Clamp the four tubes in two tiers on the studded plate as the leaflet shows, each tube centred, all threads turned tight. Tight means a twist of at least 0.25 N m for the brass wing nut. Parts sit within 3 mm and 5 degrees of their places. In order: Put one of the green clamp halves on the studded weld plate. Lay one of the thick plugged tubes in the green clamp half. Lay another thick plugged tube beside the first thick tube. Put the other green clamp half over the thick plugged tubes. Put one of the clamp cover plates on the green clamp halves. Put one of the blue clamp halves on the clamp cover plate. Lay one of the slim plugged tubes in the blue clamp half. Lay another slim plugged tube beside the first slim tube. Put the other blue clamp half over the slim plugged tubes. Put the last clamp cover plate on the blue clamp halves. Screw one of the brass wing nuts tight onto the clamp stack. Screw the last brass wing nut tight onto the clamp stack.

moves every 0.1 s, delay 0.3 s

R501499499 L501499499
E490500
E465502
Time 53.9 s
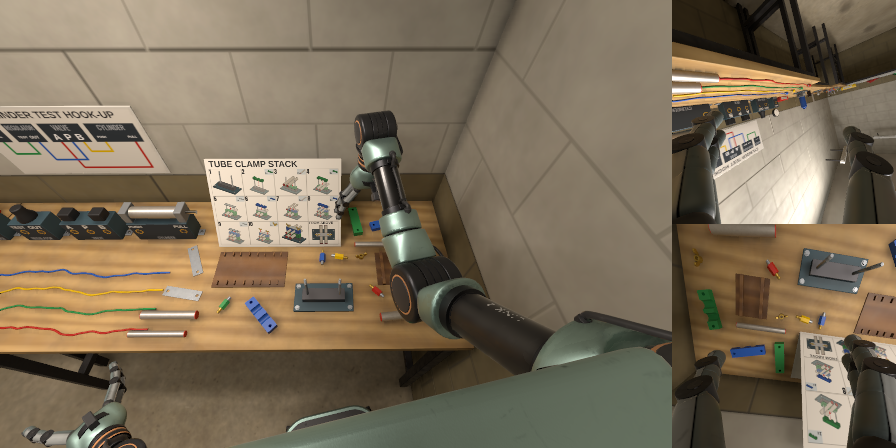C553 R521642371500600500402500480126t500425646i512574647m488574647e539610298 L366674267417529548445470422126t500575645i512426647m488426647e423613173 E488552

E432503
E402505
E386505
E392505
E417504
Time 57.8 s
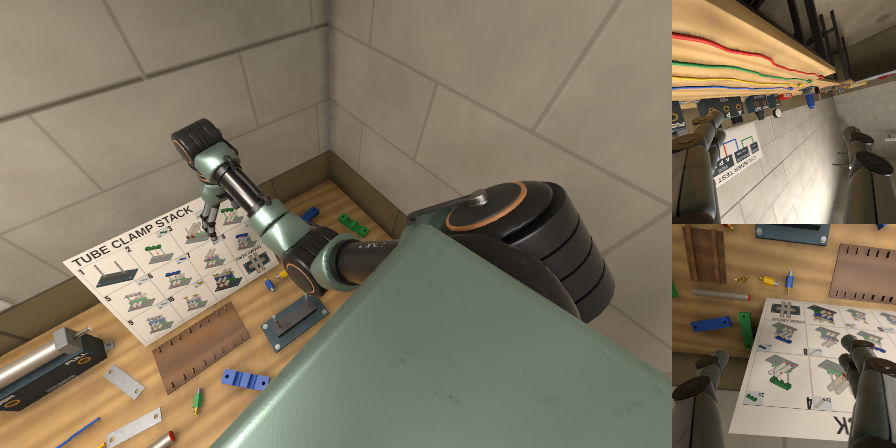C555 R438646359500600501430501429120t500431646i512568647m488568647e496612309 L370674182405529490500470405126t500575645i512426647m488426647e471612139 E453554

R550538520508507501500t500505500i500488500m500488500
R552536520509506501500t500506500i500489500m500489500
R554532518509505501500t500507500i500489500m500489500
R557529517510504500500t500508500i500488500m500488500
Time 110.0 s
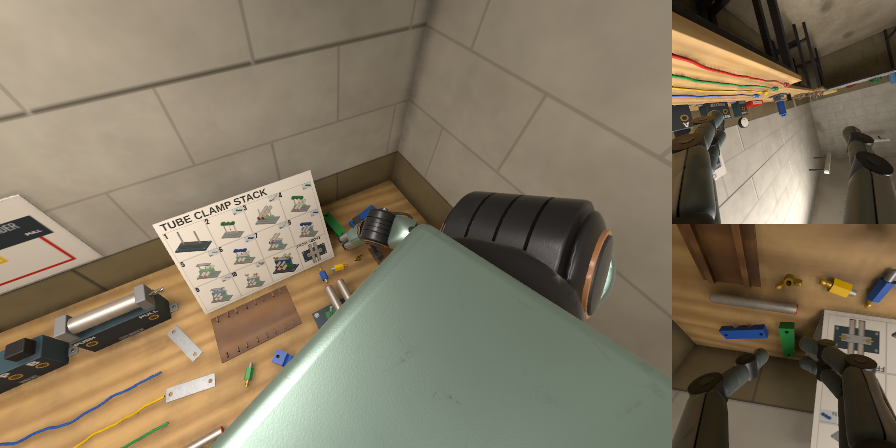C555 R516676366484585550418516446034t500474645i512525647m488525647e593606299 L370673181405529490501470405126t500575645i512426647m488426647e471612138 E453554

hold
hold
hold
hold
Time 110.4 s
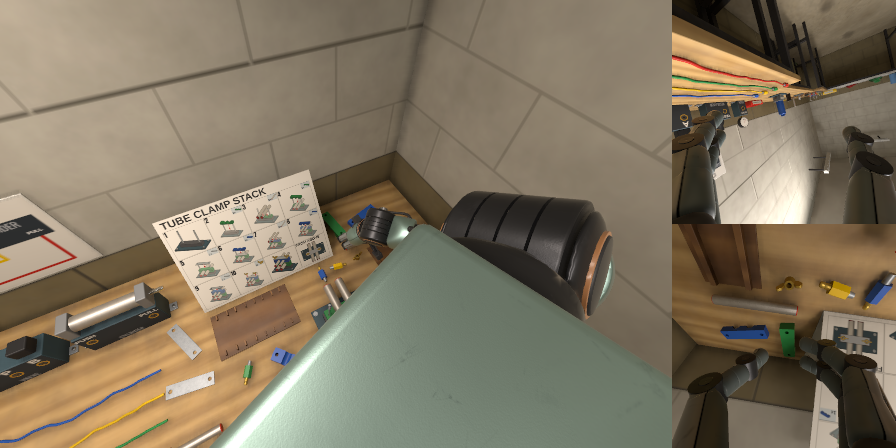C555 R515676367483585551418516446034t500474645i512525647m488525647e592607300 L370674182405529490500470405126t500575645i512426647m488426647e470612139 E453554

R498500511t500493500i500507500m500506500
R494501526
R490502539
R489503543m500503500
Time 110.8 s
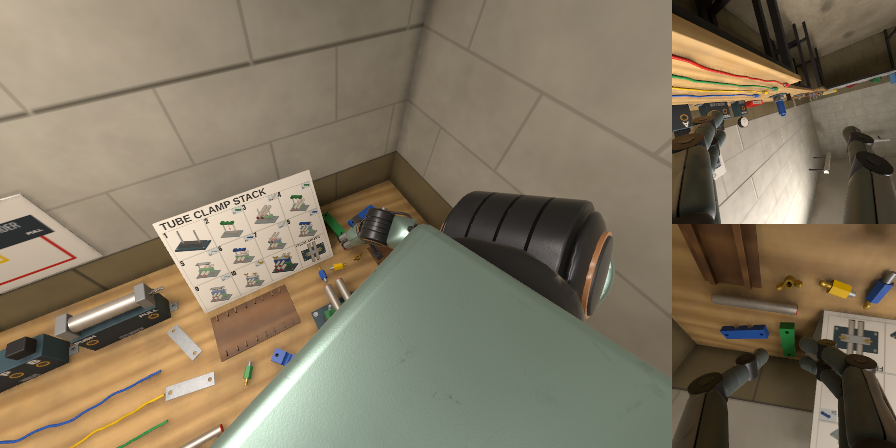C555 R515676367483585551418516446034t500474645i512525647m488525647e592607300 L369673182405529490500470405126t500575645i512426647m488426647e470612139 E453554

R490502538
R493501528
R496499514
R499499505
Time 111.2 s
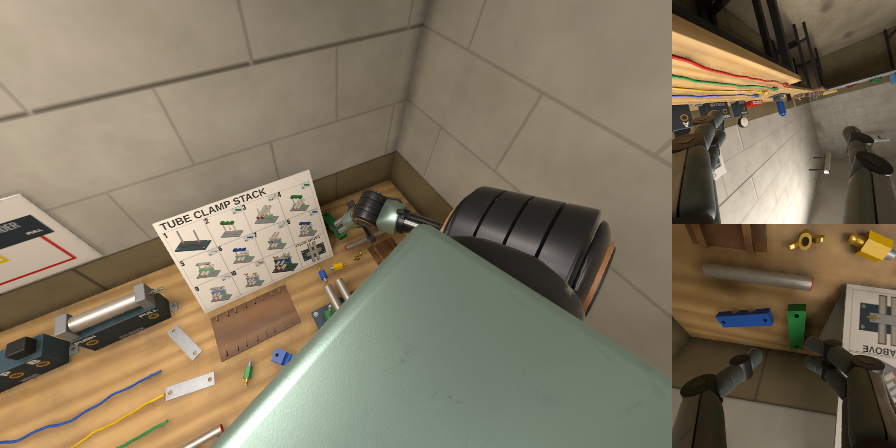C555 R512678382483585550418516446047t500467645i512531647m488531647e585610305 L370673181405529490500470405126t500575645i512426647m488426647e471612139 E453554

hold
hold
R499504502493500498500
R497509506485500495500
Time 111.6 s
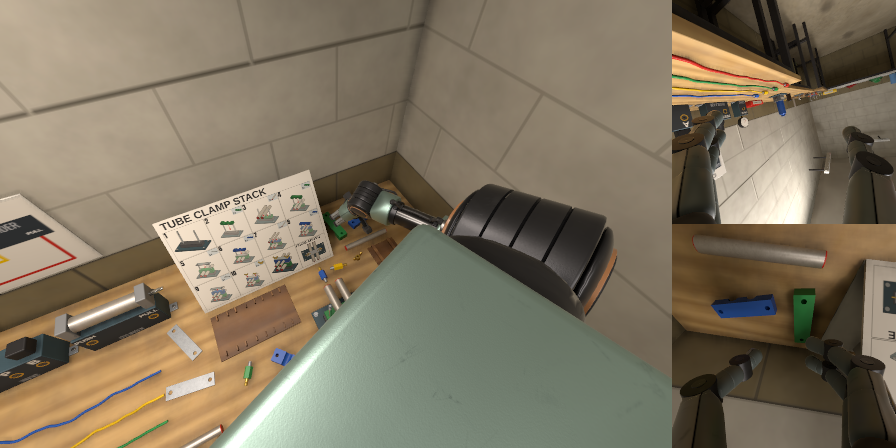C555 R510678388483585550418516446047t500467645i512532647m488531647e580613309 L370674182405529490500470405126t500575645i512426647m488426647e471612139 E453554

R495514510477501492500
R493517512473501491500
R491519511474500492500
R490520509479500493500
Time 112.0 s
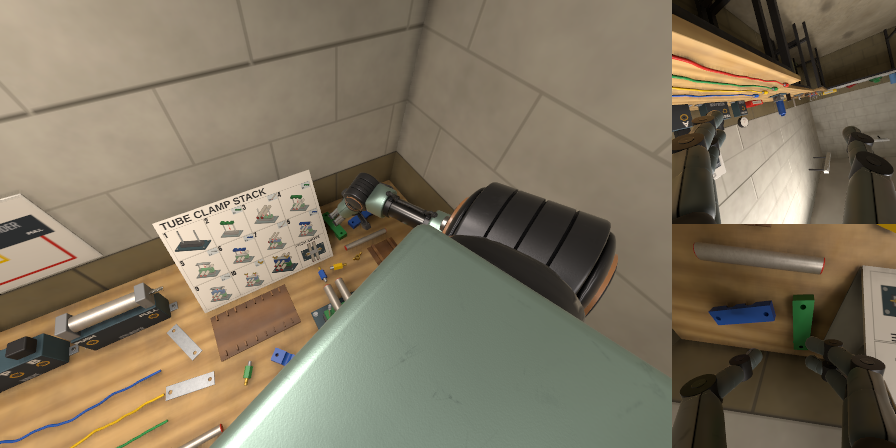C555 R509680389487591539418512444047t500467645i512532647m488531647e575614312 L369673182405529490500470405126t500575645i512426647m488426647e470612139 E453554

R488521506483500494500
R485524504490500496500
R484526502
R488525500
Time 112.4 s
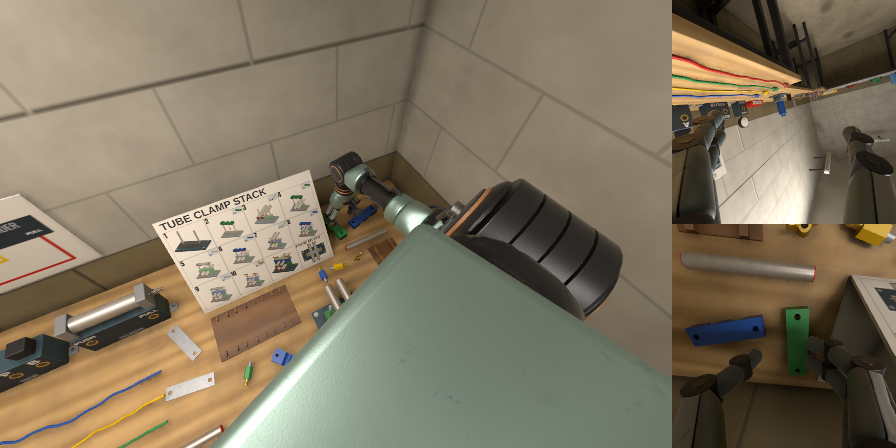C555 R506689393498600506419502442047t500467645i512532647m488531647e553616322 L370673181405529490500470405126t500575645i512426647m488426647e471612139 E453554

R494517500501500500500
R499508499
hold
hold
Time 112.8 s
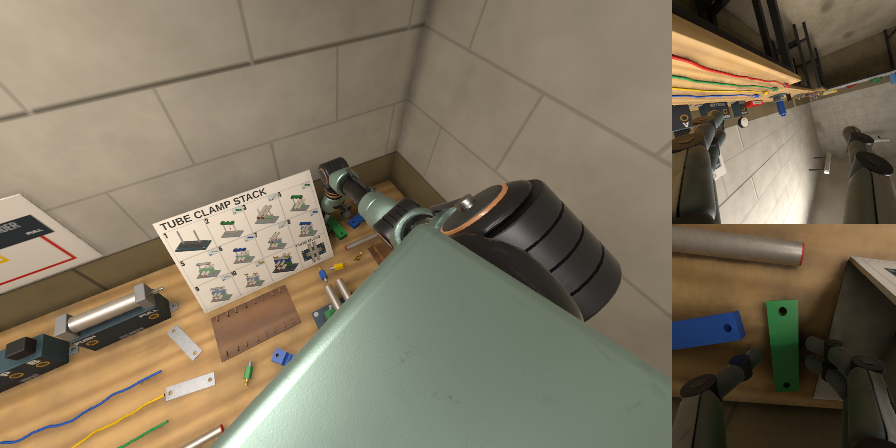C555 R501699394500600500419500442047t500467645i512532647m488531647e536614327 L370674181405529490500470405126t500575645i512426647m488426647e471612139 E453554

Rt500504500i500495500m500495500
hold
Rt500504500i500495500m500495500
Rt500504500i500495500m500495500
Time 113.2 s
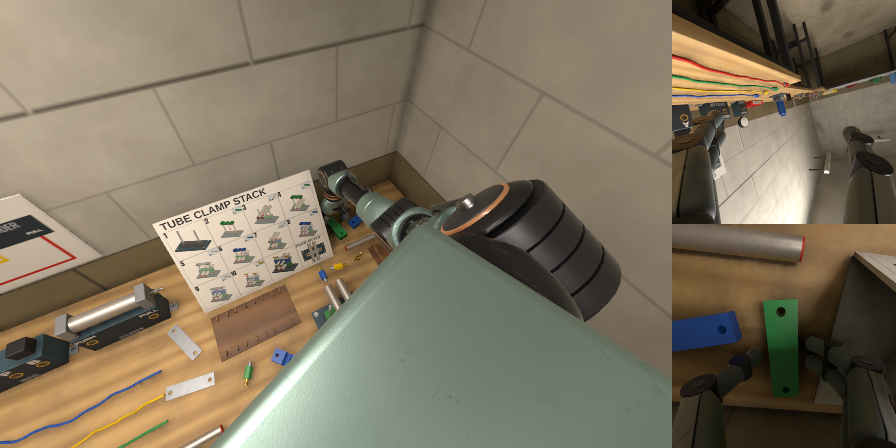C555 R500701394500600500419500442047t500467645i512532647m488531647e534614327 L370673181405529490500470405126t500575645i512426647m488426647e471612139 E453554

Rt500504500i500495500m500495500
Rt500504500i500495500m500495500
Rt500504500i500495500m500495500
Rt500504500i500495500m500495500
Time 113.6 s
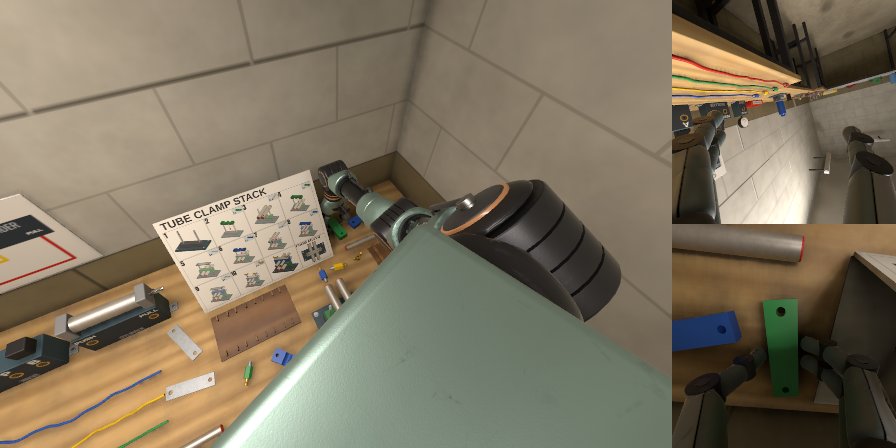C555 R500701394500600500419500442036t500472645i512525647m488525647e534614327 L370674181405529490500470405126t500575645i512426647m488426647e471612139 E453554

Rt500499500i500498500m500499500
Rt500506498i500495498m500495498
Rt500515495i500489496m500488496
Rt500524490i500483493m500483493
R501497500i500484494m500483494
R504488499t500523491i500483494m500482494
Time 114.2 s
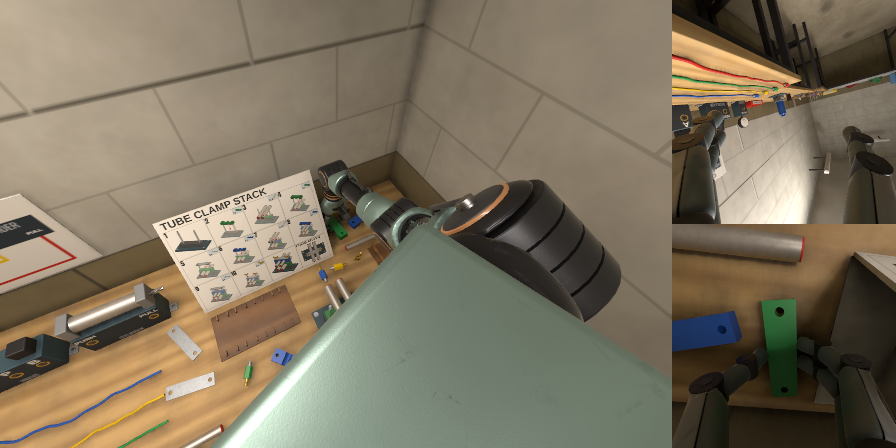C555 R500701394500600500419500442028t500475645i512520646m488520647e534614327 L370674181405529490500470405126t500575645i512426647m488426647e471612139 E453554

R510479498501500500500
R518471495503498501500
R524468492506496502500m500482493
R525472488512494503500
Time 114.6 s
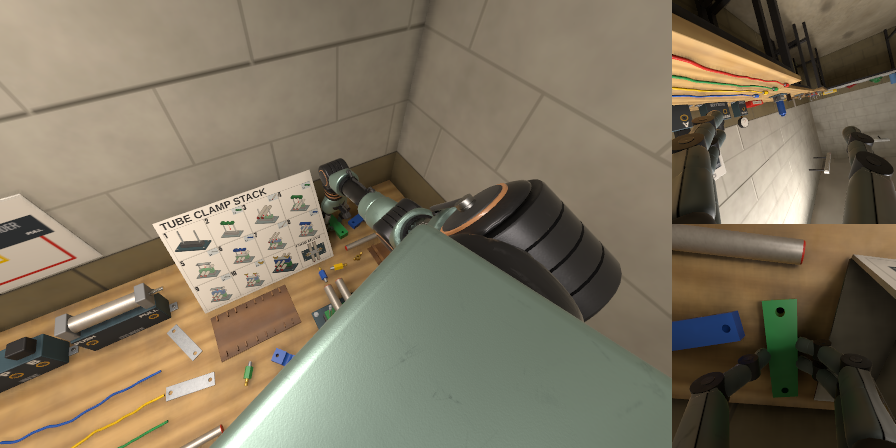C555 R501698394500600500419500442026t500477644i512520646m488520646e536614327 L370674181405529490500470405126t500575645i512426647m488426647e471612139 E453554

R521479485518491505500
R518485481522488506500
R518485479525485505500
R518485475527483503500
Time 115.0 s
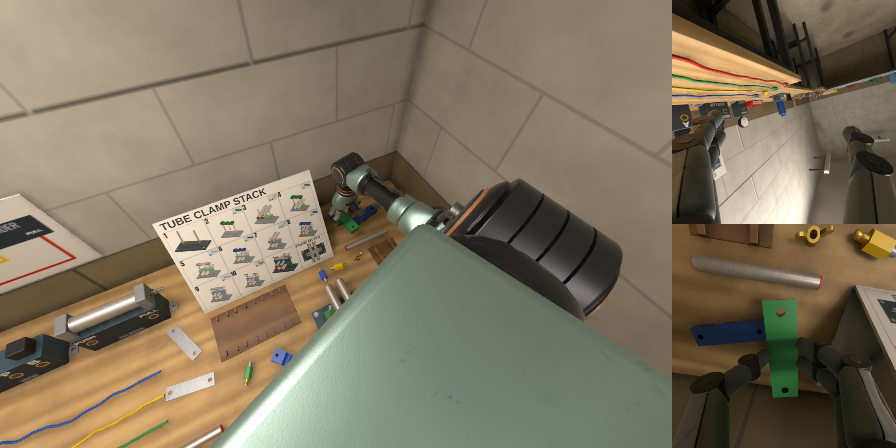C555 R510687391497599513422506437026t500477644i512520646m488520646e555616321 L370673181405529490500470405126t500575645i512426647m488426647e471612139 E453554

R515483465525479499500
R510481454522476494500
R500481447511473488500
R491482443500472483500
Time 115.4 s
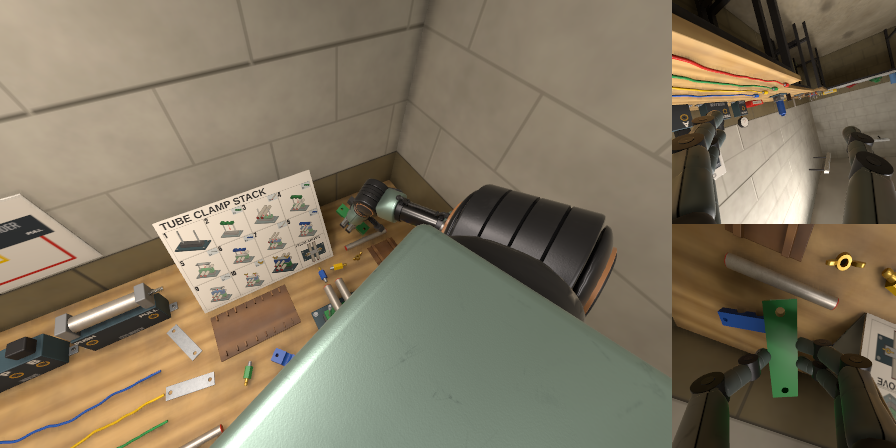C555 R517681383486588545437527427026t500477644i512520646m488520646e582610310 L369673182405529490500470405126t500575645i512426647m488426647e470612139 E453554

R485484444491473480500
R481487445485473480500
R480488446482473481500
R480488447481473483500
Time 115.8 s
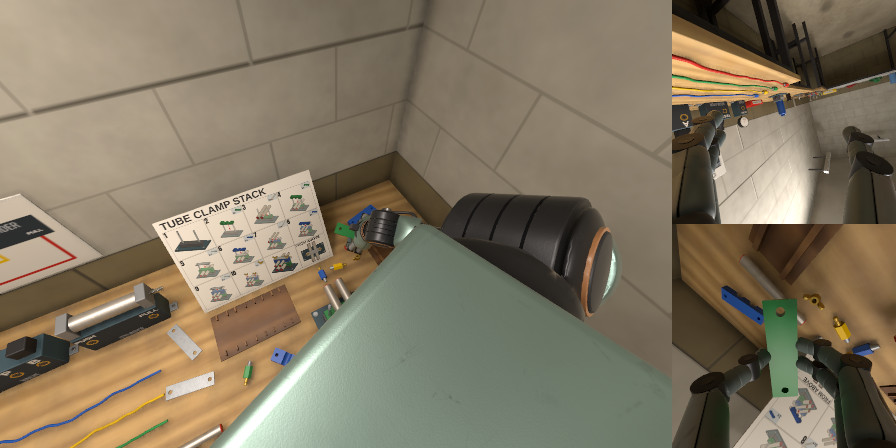C555 R516673362482586549474543414026t500477644i512520646m488520646e595602302 L369673182405529490500470405126t500575645i512426647m488426647e470612139 E453554

R480488447481473486500
R480489450481474489500
R484491460484479492500
R487493470487484494500
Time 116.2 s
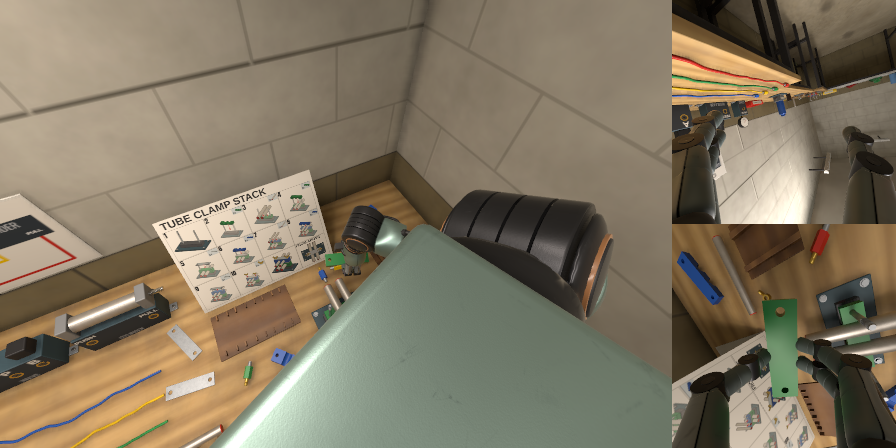C555 R509669339492597522517523404026t500477644i512520646m488520646e587614293 L370673182405529490500470405126t500575645i512426647m488426647e470612139 E453554

R493496483492491497500
R497499493496496499500
hold
R501500500
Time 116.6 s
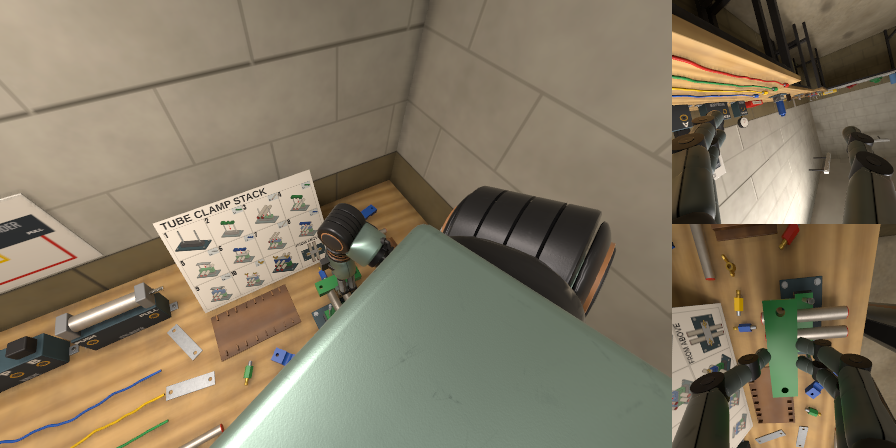C555 R503665324499600502544502410026t500477644i512520646m488520646e570626282 L370674182405529490500470405126t500575645i512426647m488426647e471612139 E453554

hold
hold
hold
R500500501
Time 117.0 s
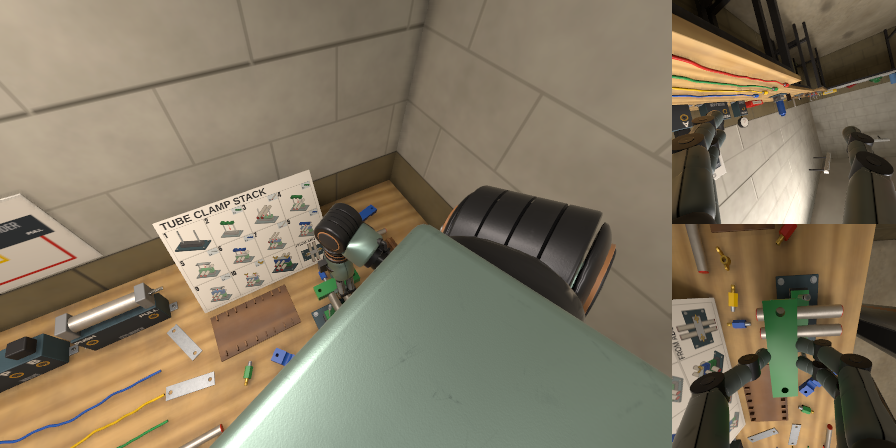C555 R503666323500600500545500411026t500477644i512520646m488520646e567627281 L370673182405529490500470405126t500575645i512426647m488426647e470612139 E453554

hold
hold
hold
R505501495
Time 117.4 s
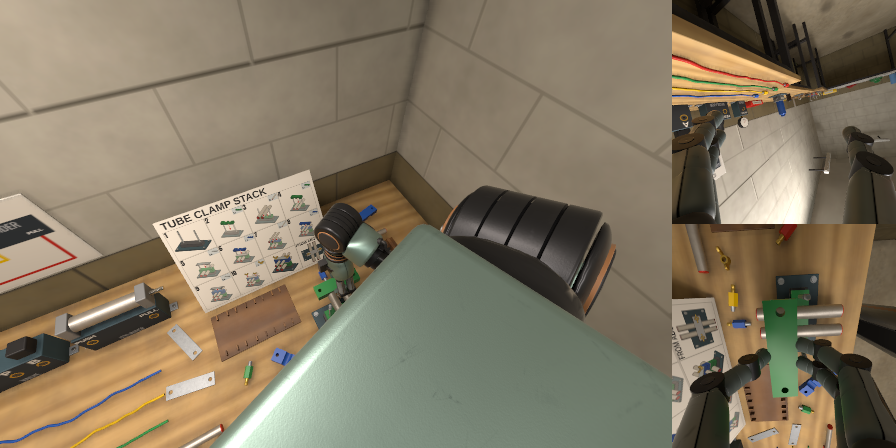C555 R503666324500600500545500411026t500477644i512520646m488520646e567627281 L370674182405529490500470405126t500575645i512426647m488426647e471612139 E453554

R510502490
R515503485499500499500
R515503485
R511505489
R506507494
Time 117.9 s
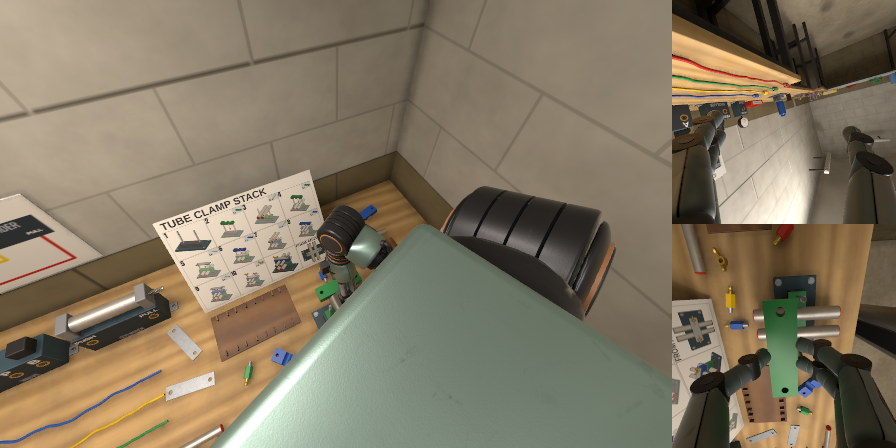C555 R505666322500600500545500411026t500477644i512520646m488520646e570626280 L370674182405529490500470405126t500575645i512426647m488426647e471612139 E453554

R502506498499499500500
hold
hold
hold
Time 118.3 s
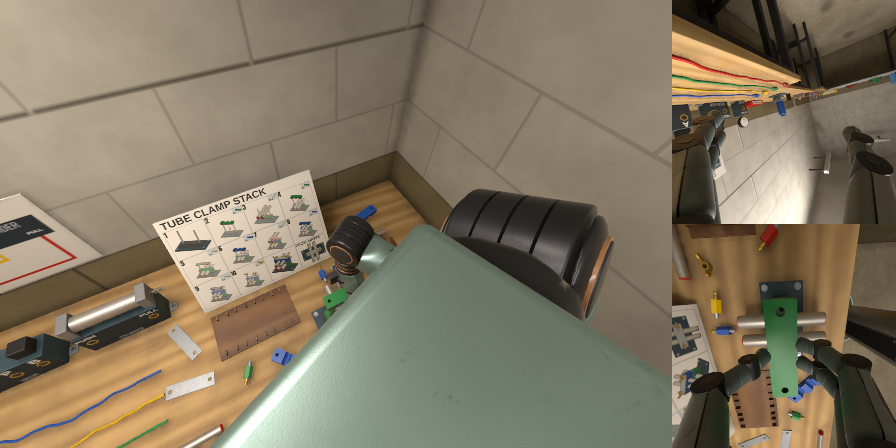C555 R509668317500600499545499411026t500477644i512520646m488520646e574623276 L369673182405529490500470405126t500575645i512426647m488426647e470612139 E453554

hold
R500500500500501500500
R500501500
R500503500
R501504500
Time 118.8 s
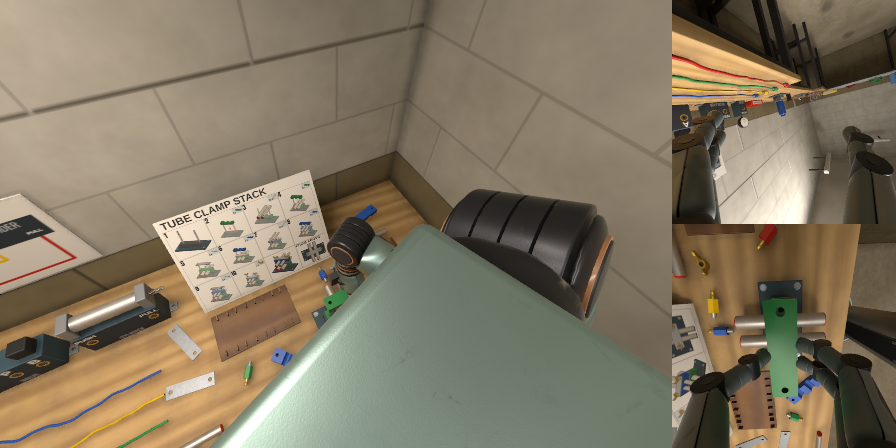C555 R509669317501600498546498411026t500477644i512520646m488520646e575623276 L370674182405529490500470405126t500575645i512426647m488426647e470612139 E453554

R501503500
hold
hold
hold
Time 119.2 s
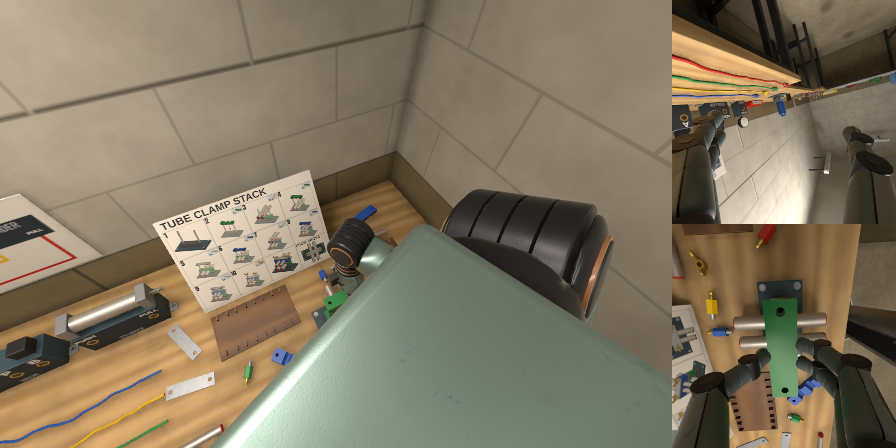C555 R509671317501600498545498411026t500477644i512520646m488520646e575623276 L370674182405529490500470405126t500575645i512426647m488426647e471612139 E453554

R500506499
R500514499
R500522499
R500526500501499500500
R500526500
